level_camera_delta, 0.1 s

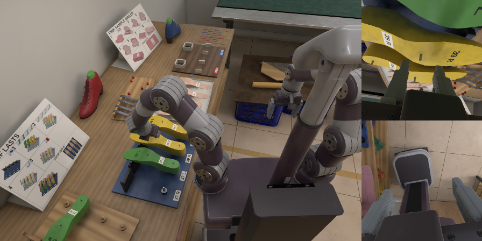R 393 836 759, 0 100 0, 100 0 1, 94. L -168 931 751, 15 87 47, -96 2 28, 40. Base. Camera 1946, -3 75 66, 100 4 0

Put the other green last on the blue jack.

R500500500500500500500 L485484486500493500500 B500500500
